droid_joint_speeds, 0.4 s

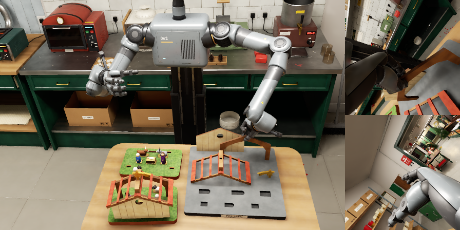R joints 27 31 0 99 -85 35 -137, 614 -105 603, 12 98 17, 98 -15 13, 96, tips 17 -13 122, 29 106 123, 6 107 125, -18 107 121. L joints 56 80 -79 95 125 -91 -166, 406 348 163, -1 -41 -91, 100 6 -4, 2, tips 16 -37 123, 24 -56 125, 6 -56 124, -13 -40 64. Torso joints 868. Base. Camera 1660 284 1251, -78 -18 -60, -17 98 -7

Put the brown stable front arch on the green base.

[0.00, 0.00, 0.00, -0.01, 0.00, 0.00, 0.00, 0.00, 0.000, 0.000, 0.000, 0.000, 0.000, 0.000, 0.000, 0.000, 0.000, 0.000, 0.000, 0.000, 0.05, 0.10, 0.06, 0.09, 0.05, -0.08, 0.05, 1.00, 0.000, 0.000, 0.000, 0.000, 0.000, 0.000, 0.000, 0.002, -0.003, 0.000, 0.000, -0.007, 0.000, 0.000, 0.000, 0.000]
